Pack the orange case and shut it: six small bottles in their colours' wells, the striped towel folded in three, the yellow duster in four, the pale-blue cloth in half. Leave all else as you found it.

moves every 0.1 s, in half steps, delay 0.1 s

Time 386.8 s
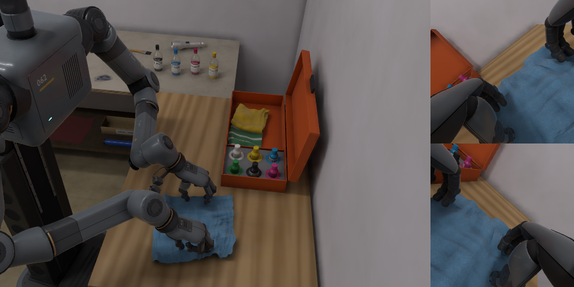C543 R495753412502600500600498497041t517518623i526575625m506575624r487541567e393693367 L497752456503600500400503503042t517482624i526424625m506425624r487460567e449710545

hold
R500502500 L499504503
R500504500e504496495 L498506501e504498502
R500508500 L498508501e505498502
R500510500 L498510501
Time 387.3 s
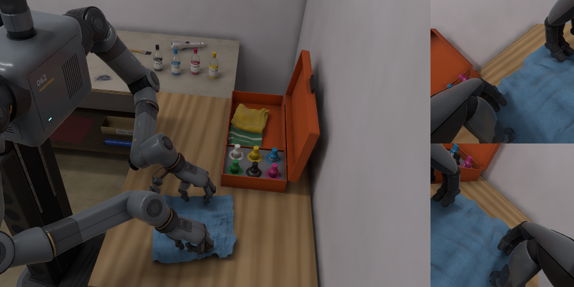C543 R495753412502600500600498497041t517518623i526575625m506575624r487541567e393692366 L497752456504600500400504503042t517482624i526424625m506425624r487460567e449709546

R500512500 L498512501
R500510500 L496512500
R500510500 L496512500
R500510500 L497510502
R500508500 L498508501
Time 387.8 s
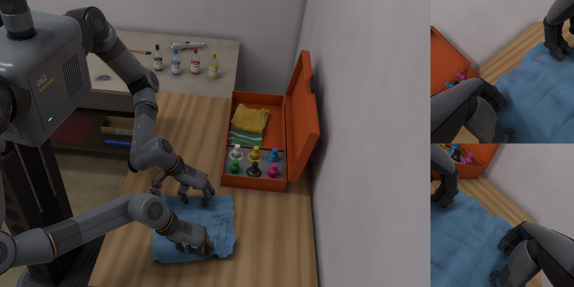C543 R495756412502600500600498497041t517518623i526575625m506575624r487541567e393693367 L496756456504600500400504503042t517482624i526424625m506425624r487460567e449710546

R500506500 L498506501
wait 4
Lt501501500
R502502499
hold
hold
R500500500
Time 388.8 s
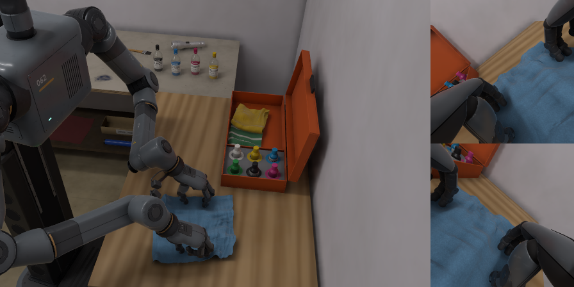C543 R495757412502600500600498497042t517518623i526575625m506575624r487541567e393694368 L496756456503600500400503503041t517482623i526424625m506425624r487460567e448710546

Rt499500501 Lt501502501
hold
R500502500
R500504500
hold
Rt500500499
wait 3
Rt500503500i500496500m500497500 Lt500498500i500504500m500503500
R502502499t500504500i499495500m500495500 Lt500495500i499506500m500505500
Ri499495500 Lm500505500
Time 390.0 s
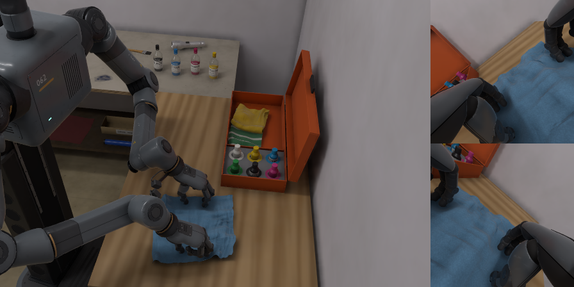C543 R495758412502600500600498497039t517518623i526573625m506574624r487541567e393694368 L496756456503600500400503503039t517481624i526426625m506426624r487460567e448710546

Rt500504500i499494500m500495500 Lt500495500i499506500m500505500
Ri499494500m500495500 Lt500494500i499506500m500505500
Rt500503500i499494500m500495500 Li499506500m500505500
Rt500504500i499494499m500495500 Lt501493500i499506500m500505500
Ri499494499m500495500 Lt501493499i499506499m500505500
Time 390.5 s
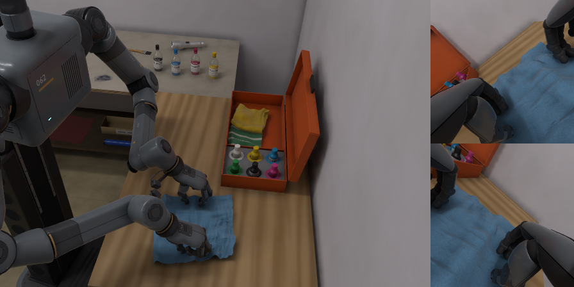C543 R495758412502600500600498497027t517522623i525565625m506566624r487541567e393694368 L495756456503600499400503503026t516477624i525435625m506434625r487460567e448710546

Rt500504500i500495500m500495500 Lt501493499i499507499m500505500
Rt500504500m500495500 Lt500493500i499506500m500505500
Rt500505500i500496500m500495500 Lt500495500m500505500
Rt500505500i500495500m500495500 Lt500494500i500505500m500505500
Rt500505500i500495500m500495500 Lt500493500i499506500m500505500
